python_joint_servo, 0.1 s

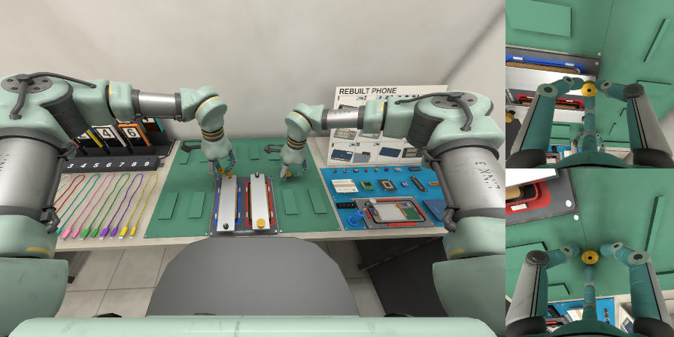R joints 97 27 -113 92 -108 83 -104, 530 -140 16, 0 0 -100, 79 -61 0, 38, tips 0 -27 146, 23 14 146, -23 13 146. L joints 102 27 -107 101 -109 91 84, 498 111 77, 1 0 -100, 77 64 1, 20, tips 0 17 146, 16 -9 146, -15 -9 146. Torso joints 293. Base. Head 0 48. Camera 106 0 523, 67 0 -75, 0 -100 0
right.servo_j([1.699, 0.474, -1.971, 1.601, -1.880, 1.451, -1.816])
right.gripper.move(0.038)
right.move_thumb(0.000, -0.027, 0.146)
right.move_index(0.023, 0.014, 0.146)
right.move_middle(-0.023, 0.013, 0.146)
left.servo_j([1.778, 0.473, -1.870, 1.756, -1.911, 1.595, 1.460])
left.gripper.move(0.020)
left.move_thumb(0.000, 0.017, 0.146)
left.move_index(0.016, -0.009, 0.146)
left.move_middle(-0.015, -0.009, 0.146)
torso.move(0.293)
base.move(0.000, 0.000, 0.000)
head.move(-0.001, 0.837)

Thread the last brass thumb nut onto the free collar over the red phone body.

right.servo_j([1.700, 0.466, -1.975, 1.596, -1.881, 1.456, -1.815])
right.move_middle(-0.024, 0.014, 0.146)
left.servo_j([1.775, 0.510, -1.809, 2.022, -1.961, 1.631, 1.878])
left.gripper.move(0.005)
left.move_thumb(0.000, 0.009, 0.142)
left.move_index(0.005, -0.003, 0.140)
left.move_middle(-0.005, -0.003, 0.140)
